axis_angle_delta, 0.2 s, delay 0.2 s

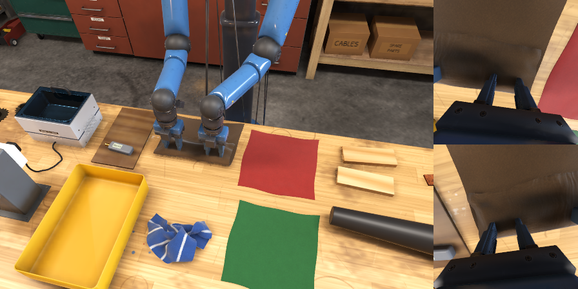R 510 -177 914, 0 -1 -100, 9 100 -1, 40. L 521 -18 914, 0 0 -100, 9 100 0, 40. Camera 1181 131 1799, -61 -13 -78, -16 99 -4

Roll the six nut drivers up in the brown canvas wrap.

right position: 0.8 0.0 -0.1; rotation: -0.80 0.60 0.02 0.2
left position: 0.8 0.0 -0.1; rotation: -0.72 0.69 -0.01 0.1
